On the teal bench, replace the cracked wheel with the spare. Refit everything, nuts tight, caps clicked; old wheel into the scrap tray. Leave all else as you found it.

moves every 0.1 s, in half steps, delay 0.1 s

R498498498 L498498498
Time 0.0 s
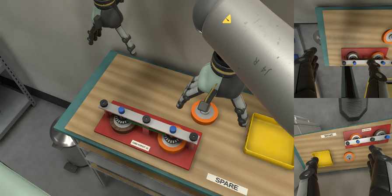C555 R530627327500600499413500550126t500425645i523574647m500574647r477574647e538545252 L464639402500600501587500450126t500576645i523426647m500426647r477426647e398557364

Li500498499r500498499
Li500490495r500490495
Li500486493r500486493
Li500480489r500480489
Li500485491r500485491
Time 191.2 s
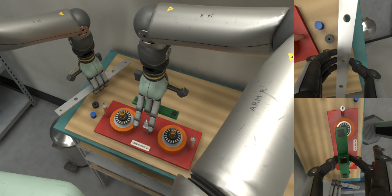C555 R495660353500600500458500409020t500482644i523582644m500519646r477585643e549560311 L438692402499600500429500571026t500523645i523479647m500480646r477480646e396589349

R468556500
R478544499
R488536496
R495528495502500500500
R498522498
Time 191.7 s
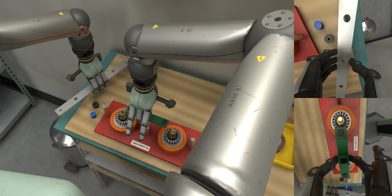C555 R489674353500600499458499409020t500482644i523582644m500519646r477585642e543568317 L438692403500600500429500571026t500523645i523479647m500480646r477480646e396589349

R500518498
R500514498
R498510498
hold
hold
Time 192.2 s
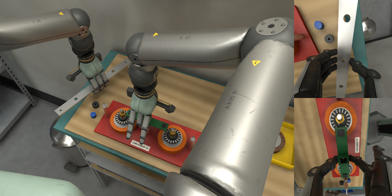C555 R489679353500600500458500409020t500482644i523582644m500519646r477585642e543572317 L438692403500600500429500571026t500523645i523479647m500480646r477480646e396589349

hold
R498502498498500498500e483498510
R496508499496500498500
R496508501
R498506500
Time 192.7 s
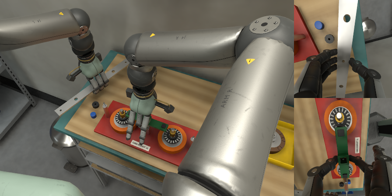C555 R488681354501600499458499409020t500482644i523582644m500519646r477585642e541571318 L438692402500600500429500571026t500523645i523479647m500480646r477480646e396589349

hold
R501500496
hold
R499498496500500498500
R498498498
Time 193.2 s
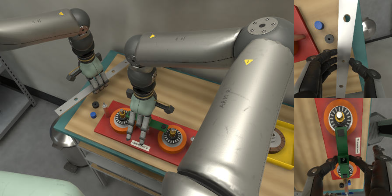C555 R488682354501600498458499409020t500482644i523582644m500519646r477585642e541572319 L438692402500600500429500571026t500523645i523479647m500480646r477480646e396589349

hold
hold
hold
R499506496
R499514496
R498520498
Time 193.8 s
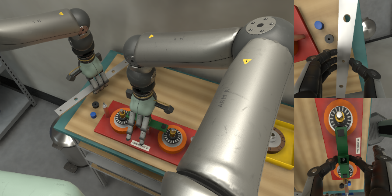C555 R488683354502600498458499409020t500482644i523582644m500519646r477585642e540572319 L438692402500600500429500571026t500523645i523479647m500480646r477480646e396589349

R498520498
R498518498
R498512498
hold
hold
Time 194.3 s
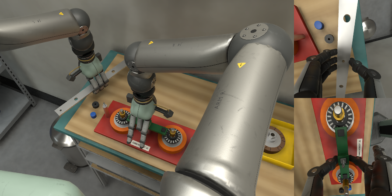C555 R488688354502600498458499409020t500482644i523582644m500519646r477585642e539576320 L438692403500600500429500571026t500523645i523479647m500480646r477480646e396589349

hold
R500500498500498500500t500510497m500483494r500502499
R500500498500496500500t500499500m500499500r500501500
Rm500501500
R498500498500498500500
Rt500499500r500499500
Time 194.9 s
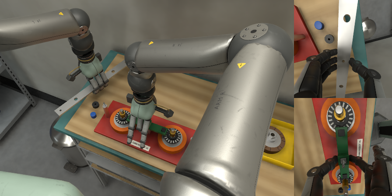C555 R488688354502600498460499409023t500480645i523582644m500521646r477586642e539576320 L438692402500600500429500571026t500523645i523479647m500480646r477480646e396589349

R498498498t500499500i500501499m500501500r500500501
R501494496t500494500i500504498m500504500r500503498
R500486498t500488500i500512493m500509500r500510493
R498470498i500515490r500510492
R500456498t500493500i500512491m500505500r500510493 L499492496
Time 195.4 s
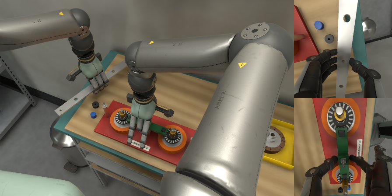C555 R489687354501600498460499408032t500475645i523587641m500525646r477587641e540575320 L438692403500600500429500571026t500523645i523479647m500480646r477480646e396589349

R519452496i500508494 L501474490500504500500
R541454493i500507494r500511491 L510452483500510500500
R566464488498500502500i500507494r500507494e545472465 L528434467500520500500
R586474487 L547428451500532500500
R599484486498502502500r500503498 L560434437500542500500
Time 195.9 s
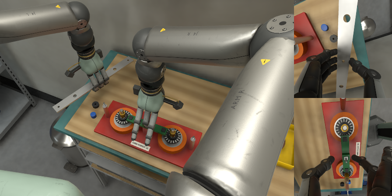C555 R497676353501600498460499408044t500468645i523600631m500530646r477600632e547568314 L441683399500600500435500576026t500523645i523479647m500480646r477480646e393583350

R601494487498502502500 L567446430500548500500
R598502488498500502500 L572458428500552500500
R596506488498500502500 L574464427498554500500
R594512488498502502500r500501499e533504462 L572472425498552500500e554472485
R594518488e526510467 L572478425500552500500
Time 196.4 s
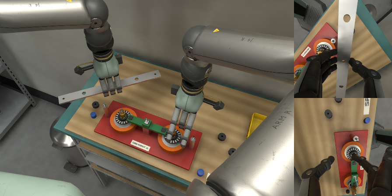C555 R524675350499600496459496409044t500468645i523603629m500530646r477602630e562567299 L460670381500600500476500597026t500523645i523479647m500480646r477480646e399573349

R592526488498500500500e526528469 L572488425500554500500
R588536487498500502500e521534475 L574496423498554498500
R578548490e512534485 L574508425498552498500
R566558492498500500500 L567522430500550498500
R539554493 L547534451500534500500
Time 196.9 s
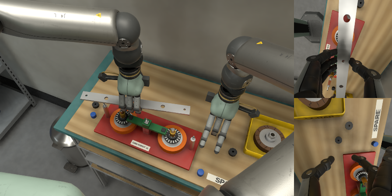C555 R549684347496600494459493409044t500468645i523603629m500530646r477601630e569573291 L482668361500600500526500597026t500523645i523479647m500480646r477480646e415569343

R515540496e497536506 L521536475500518500500
R502522498e498528502 L505524489
L497506496500502498500
hold
L496496498
